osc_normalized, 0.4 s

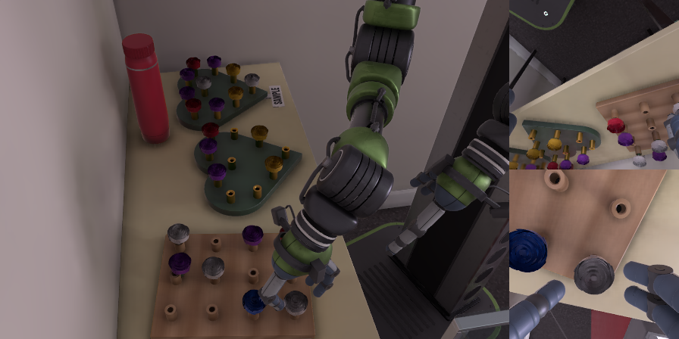R 505 115 87, -1 -1 -100, -100 0 1, 49, tips 0 -33 145, 12 33 146, -12 33 146. L 298 119 165, 21 -37 -91, 86 50 0, 126, tips 0 75 145, 12 -74 147, -12 -74 147. Base. Camera 746 409 744, -34 -61 -71, -87 49 0

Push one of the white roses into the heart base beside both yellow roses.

[-0.001, -0.001, -0.001, 0.000, 0.000, 0.000, 0.22, 0.000, 0.000, 0.000, 0.000, 0.000, 0.000, 0.000, 0.000, 0.000, -0.001, -0.002, 0.001, 0.000, 0.000, 0.000, -1.00, 0.000, 0.000, 0.000, 0.000, 0.000, 0.000, 0.000, 0.000, 0.000, 0.000, 0.000, 0.000]
